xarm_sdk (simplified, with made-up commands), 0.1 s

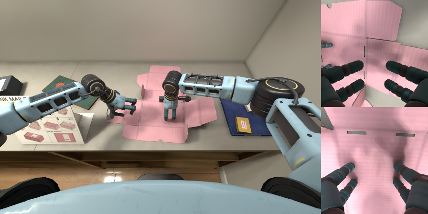R 462 -46 17, 0 0 -100, -100 2 0, 71, tips 19 -45 131, 19 43 131, -19 46 131, -19 -43 131. L 437 155 49, 1 -40 -91, 0 91 -40, 34, tips 19 25 109, 19 -25 110, -19 -25 109, -19 25 109. Base. Head 0 58. Camera 119 2 605, 53 0 -85, 0 -100 0
right.set_servo_cartesian([461.7, -46.1, 16.5, -179.8, 0.1, -90.9])
right.set_gripper_position(544)
right.move_thumb(18.8, -44.5, 131.0)
right.move_index(18.6, 43.1, 130.5)
right.move_middle(-18.6, 46.0, 130.8)
right.move_ring(-18.6, -43.1, 130.9)
left.set_servo_cartesian([437.4, 154.8, 48.9, -156.2, 0.8, -180.0])
left.set_gripper_position(255)
left.move_thumb(18.6, 25.1, 109.4)
left.move_index(18.6, -24.7, 109.6)
left.move_middle(-18.6, -25.0, 109.2)
left.move_ring(-18.6, 24.9, 109.4)
base.move(0.0, 0.0, 0.0)
head.move(-0.1, 57.9)

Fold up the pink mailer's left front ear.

right.set_servo_cartesian([461.6, -48.2, 7.0, -180.0, 0.0, -90.9])
right.set_gripper_position(599)
right.move_thumb(18.8, -47.7, 131.1)
right.move_index(18.6, 47.5, 130.9)
right.move_middle(-18.6, 47.5, 131.1)
right.move_ring(-18.6, -47.1, 131.1)
left.set_servo_cartesian([383.0, 170.4, 28.8, -156.2, 0.0, -174.2])
left.set_gripper_position(256)
left.move_thumb(18.6, 25.0, 109.2)
left.move_index(18.6, -24.9, 109.7)
left.move_middle(-18.6, -25.4, 109.3)
left.move_ring(-18.6, 24.7, 109.9)
